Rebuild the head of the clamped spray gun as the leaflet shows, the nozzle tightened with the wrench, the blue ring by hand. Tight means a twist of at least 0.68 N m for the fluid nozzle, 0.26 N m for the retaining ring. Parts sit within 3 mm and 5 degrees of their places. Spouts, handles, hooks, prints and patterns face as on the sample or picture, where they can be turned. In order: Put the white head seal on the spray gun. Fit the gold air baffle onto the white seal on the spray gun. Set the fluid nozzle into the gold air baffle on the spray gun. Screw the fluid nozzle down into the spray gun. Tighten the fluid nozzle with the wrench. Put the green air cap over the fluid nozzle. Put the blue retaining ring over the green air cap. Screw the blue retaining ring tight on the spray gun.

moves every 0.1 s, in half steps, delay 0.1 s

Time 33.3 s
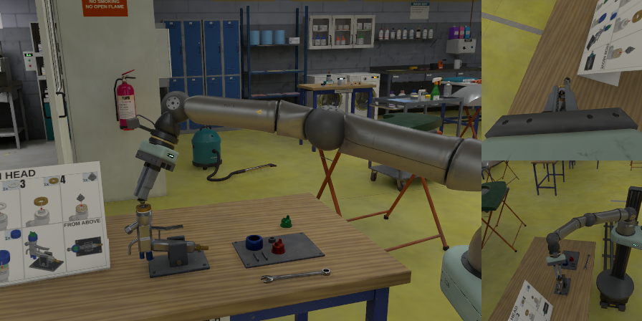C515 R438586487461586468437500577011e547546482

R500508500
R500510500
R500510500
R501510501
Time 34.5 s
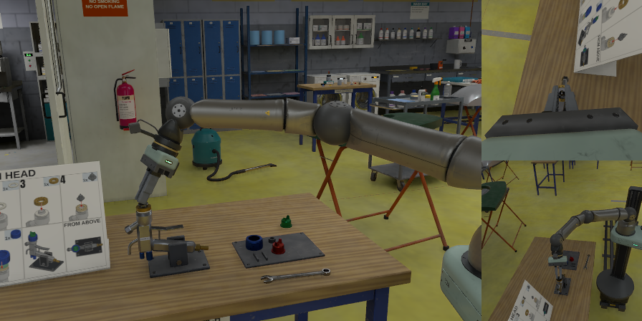C515 R437589487454586478457500590011e554543489

R500502506500568500500
R502502504499568499500
R502502504499566499500
R502502504500566497500e479466460
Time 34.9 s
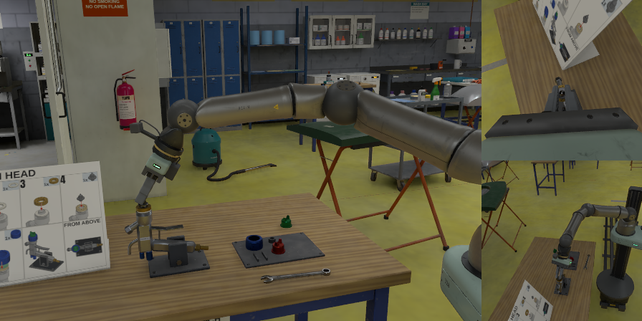C515 R437589488449586504507500600011e557531488

R503502503500568497500
R503502503499568499500
R503502503499568499500
R503502503499568499500
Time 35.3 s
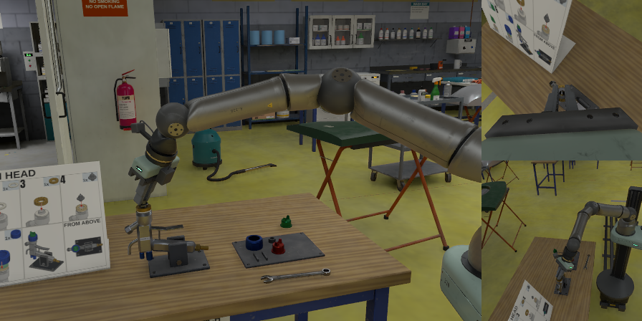C515 R437589489458586528556500583011e552525478

R504502501499568499500
R504502501500568500500
R503502500500564500500
R503502500499550499500
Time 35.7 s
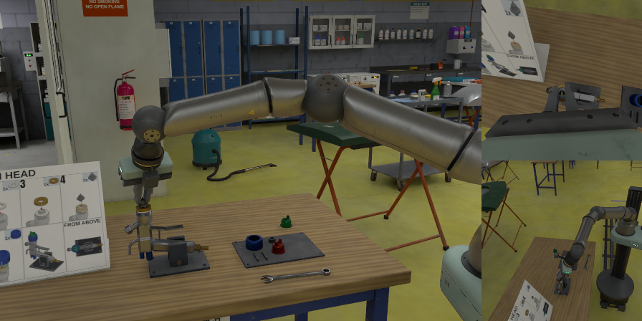C515 R438589490477586546590500544011e541528465

R501502499500534500517
R501502499500516500500
hold
hold
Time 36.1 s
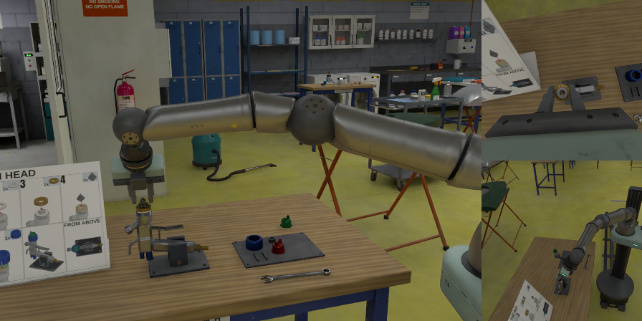C515 R439589490491586550598500518028e535537455

R499500499500496500500
R499500499500480500500
R497498500500460500500
R499498501499442499500
